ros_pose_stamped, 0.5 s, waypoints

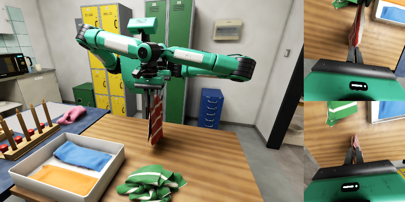R 548 176 274, 2 1 -100, -1 -100 -1, 10. L 414 179 274, 31 0 -95, -1 -100 0, 4. Base. Camera 1081 338 516, -89 -25 -38, -27 96 0
right_pose: {position: {x: 0.5482, y: 0.1756, z: 0.2741}, orientation: {x: -1.000, y: 0.004, z: -0.010, w: 0.003}}
right_gripper: {position: 0.0103}
left_pose: {position: {x: 0.4138, y: 0.1787, z: 0.2738}, orientation: {x: 0.988, y: -0.003, z: 0.154, w: 0.001}}
left_gripper: {position: 0.0044}
base: {forward: 0.0000, left: 0.0000, turn_left: 0.000}

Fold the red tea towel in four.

right_pose: {position: {x: 0.5324, y: 0.1615, z: 0.2165}, orientation: {x: -1.000, y: 0.004, z: 0.007, w: 0.005}}
right_gripper: {position: 0.0055}
left_pose: {position: {x: 0.3980, y: 0.1660, z: 0.2171}, orientation: {x: 0.991, y: -0.003, z: 0.137, w: 0.000}}
left_gripper: {position: 0.0041}
base: {forward: 0.0002, left: 0.0000, turn_left: 0.000}
